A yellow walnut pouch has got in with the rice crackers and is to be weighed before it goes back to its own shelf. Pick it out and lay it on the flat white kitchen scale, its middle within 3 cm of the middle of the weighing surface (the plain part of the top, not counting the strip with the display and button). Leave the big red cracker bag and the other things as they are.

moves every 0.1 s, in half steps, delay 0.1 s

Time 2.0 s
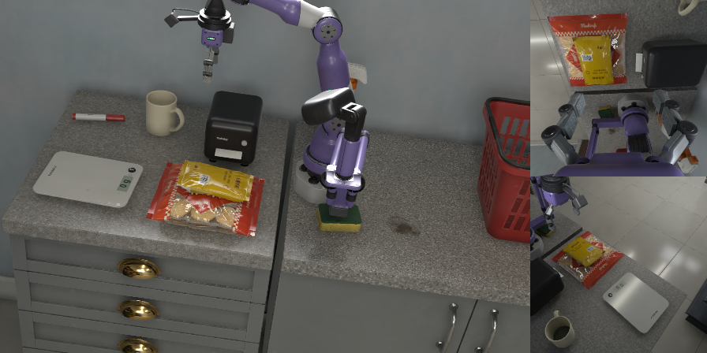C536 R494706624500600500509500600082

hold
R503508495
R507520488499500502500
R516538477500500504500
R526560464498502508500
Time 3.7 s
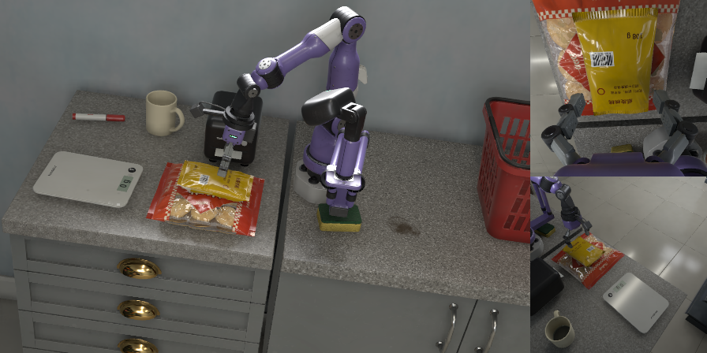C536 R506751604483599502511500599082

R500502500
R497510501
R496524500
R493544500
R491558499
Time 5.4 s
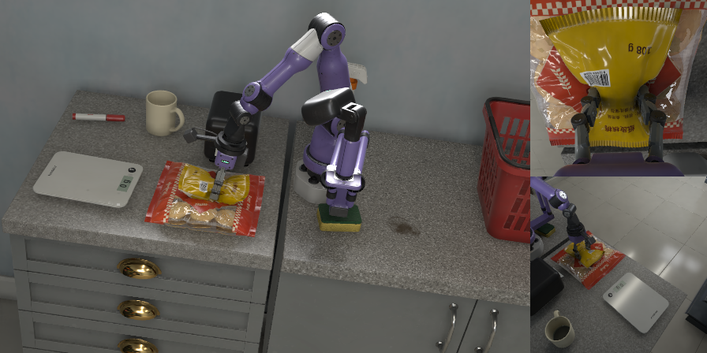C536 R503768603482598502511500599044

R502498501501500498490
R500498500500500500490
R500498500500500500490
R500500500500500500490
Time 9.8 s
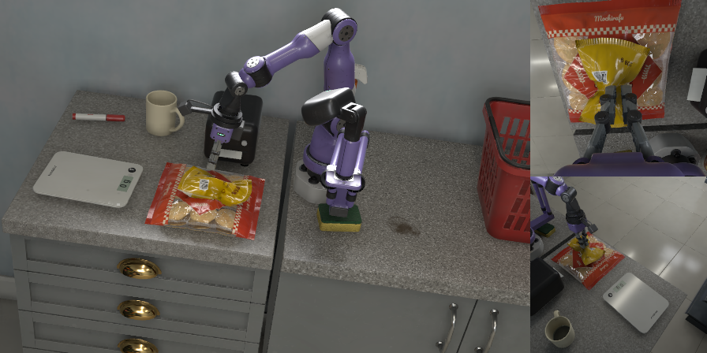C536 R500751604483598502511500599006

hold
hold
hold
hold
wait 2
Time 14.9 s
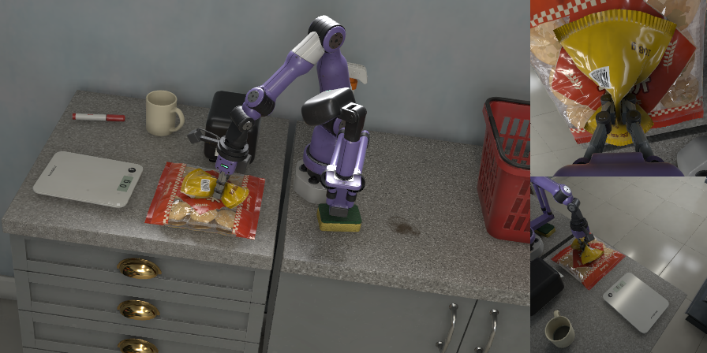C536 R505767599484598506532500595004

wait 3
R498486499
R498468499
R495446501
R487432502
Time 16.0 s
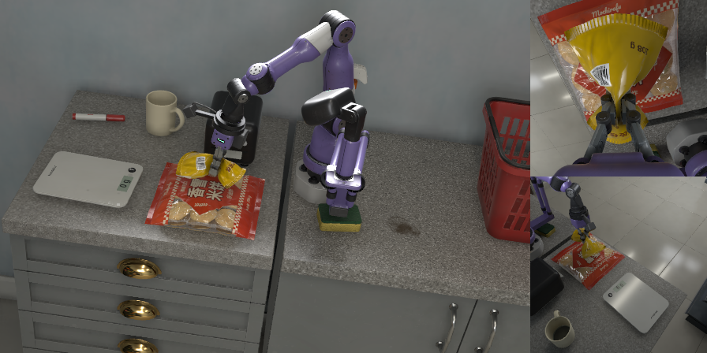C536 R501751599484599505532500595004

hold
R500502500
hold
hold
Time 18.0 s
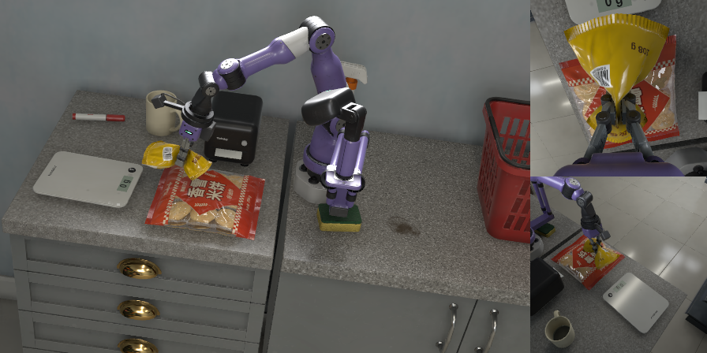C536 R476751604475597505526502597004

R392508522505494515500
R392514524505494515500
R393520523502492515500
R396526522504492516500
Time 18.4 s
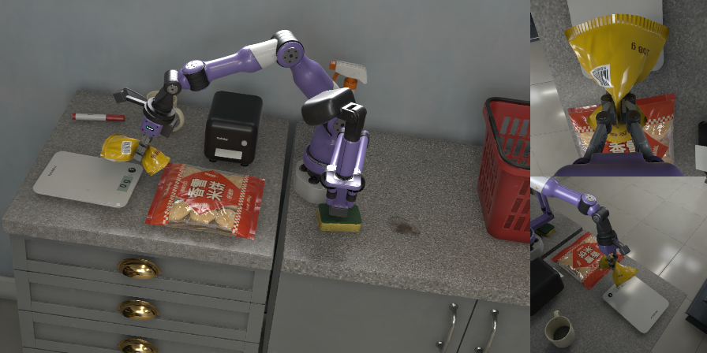C536 R453754610466594506521501598004

R399532521504492516500
R407544519503494514500
R418552516505496512500
R443550510502496508500
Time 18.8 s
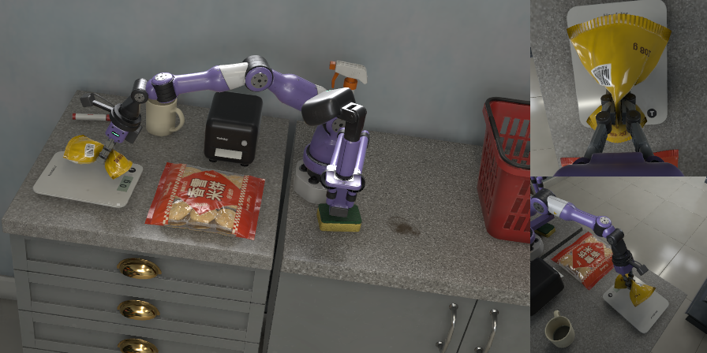C536 R433763614457590508517500599004

R465544505
R480534502500500504500
R490526501
R496512500
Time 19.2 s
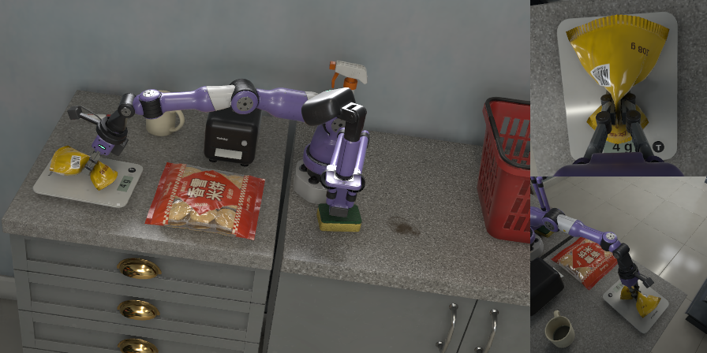C536 R428771615455589507516500599004

R497504501
hold
hold
hold
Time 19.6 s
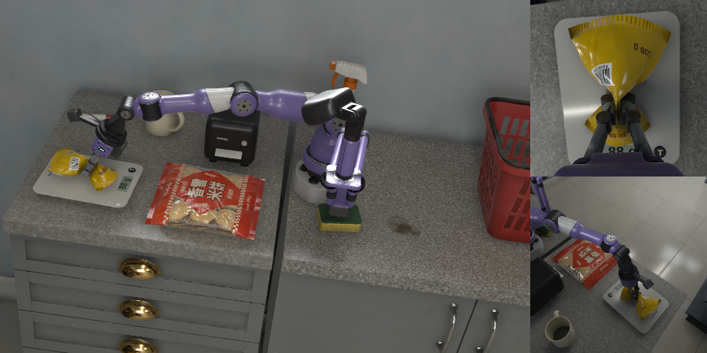C536 R428772615455589507516500599004

hold
hold
R500500500500500500536
hold
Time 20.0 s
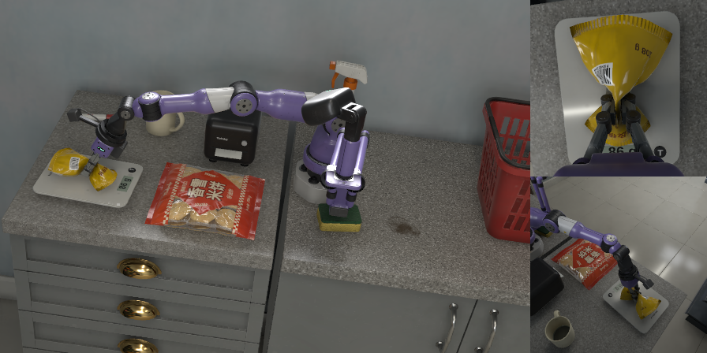C536 R428772615455589507516500599004

hold
hold
hold
hold
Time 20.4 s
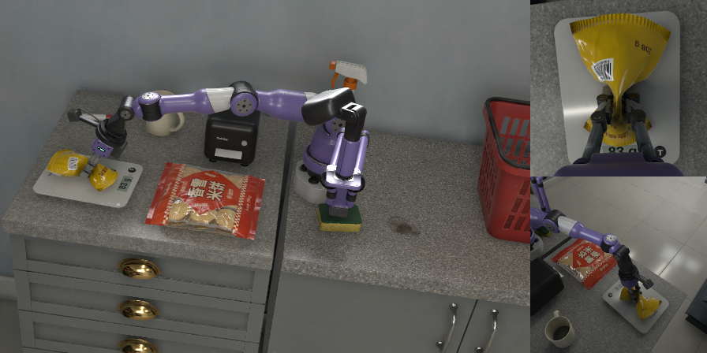C536 R428772615455589507516500599034

hold
hold
R500498500500500500540
R503490499
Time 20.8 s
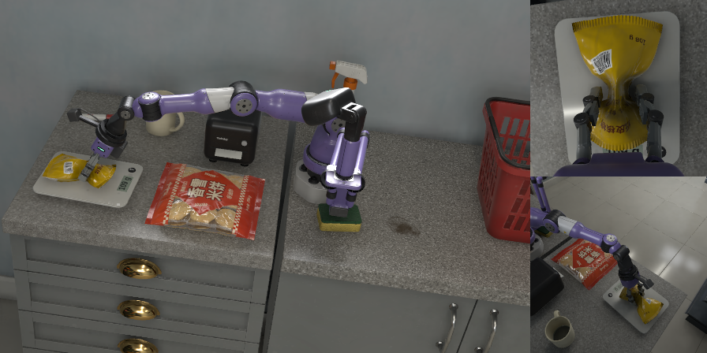C536 R428772615455589507516500599052

R507478500
R514460499
R523442500
R536430503
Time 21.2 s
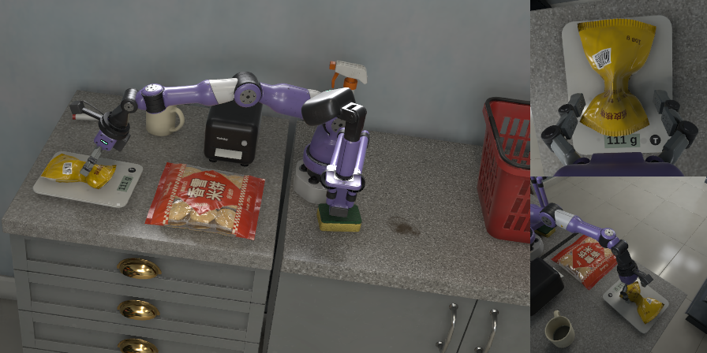C536 R431763615455589507516500599082

R546426504
R551430507
R553438508
R543456507
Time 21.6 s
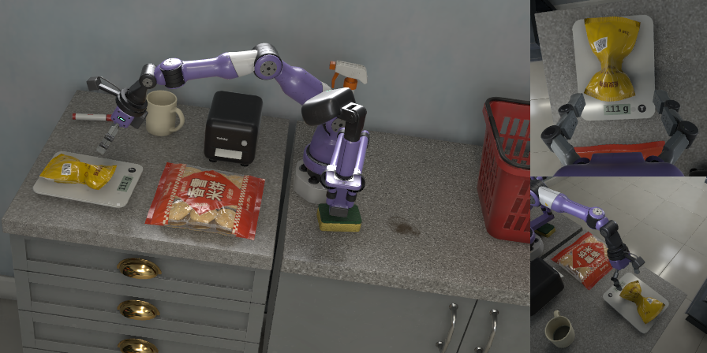C536 R442748616454589507516500599082

R526476504
R512490503
R503496502
hold
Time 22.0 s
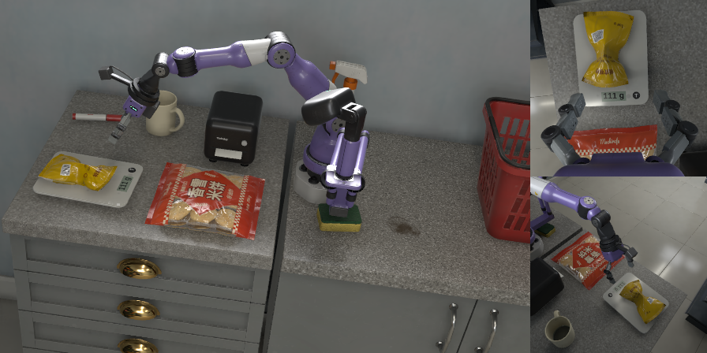C536 R445744617455589507516500599082

hold
hold
hold
hold
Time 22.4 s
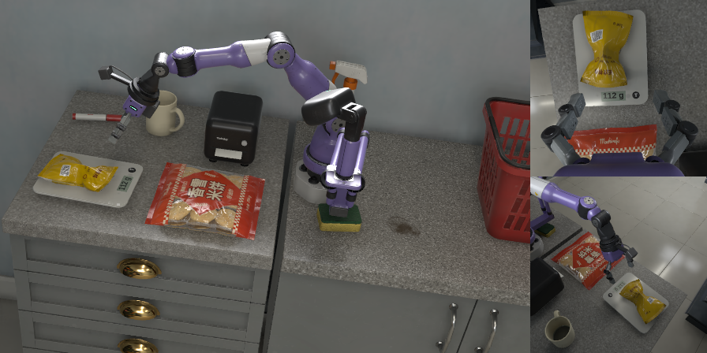C536 R445744617455589507516500599082

hold
hold
hold
hold
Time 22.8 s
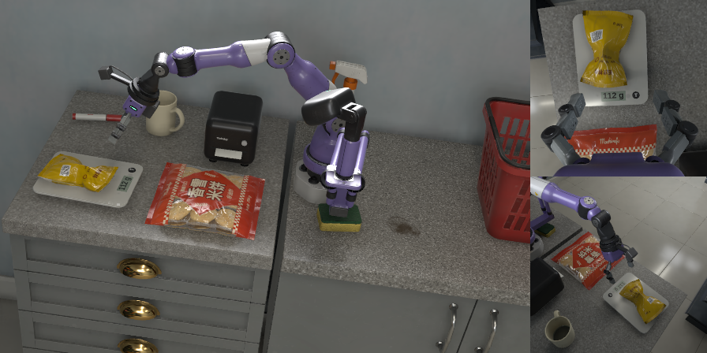C536 R445744617455589507516500599082

hold
hold
hold
hold
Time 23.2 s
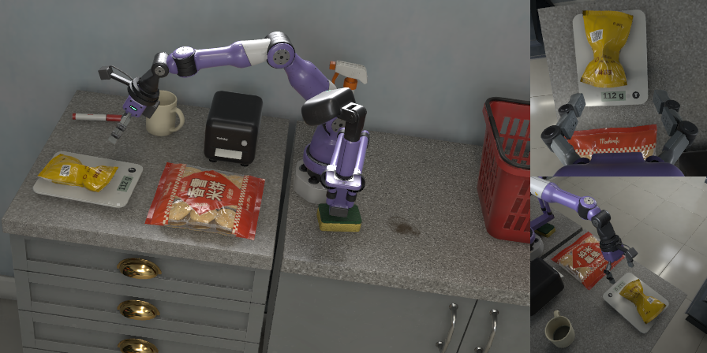C536 R445744617455589507516500599082

hold
hold
hold
hold
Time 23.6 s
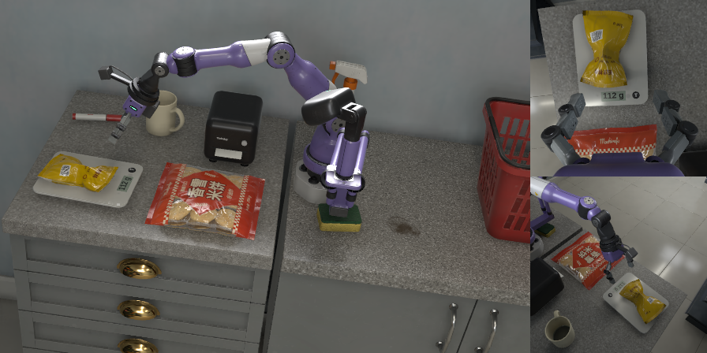C536 R445744617455589507516500599082

done
